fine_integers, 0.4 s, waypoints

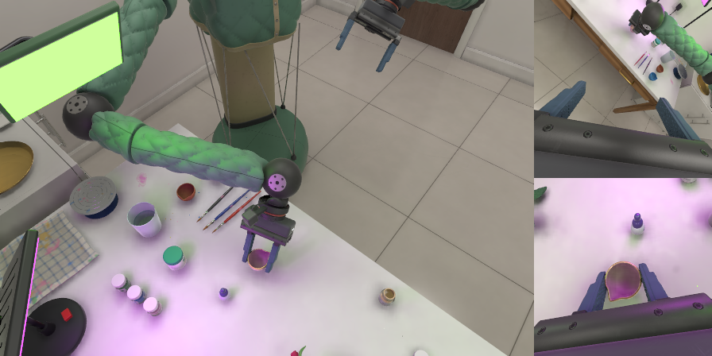R 921 -288 41, 45 -47 -76, -72 -69 0, 49. L 588 122 264, 43 -66 -62, -54 -74 40, 110. Camera 1234 -346 796, -57 17 -81, 35 94 -4
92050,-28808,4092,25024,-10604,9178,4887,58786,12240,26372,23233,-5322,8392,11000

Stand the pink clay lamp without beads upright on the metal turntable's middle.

89285,-31812,11852,25051,-10622,9211,4311,58755,12314,26382,23244,-5325,8397,11000
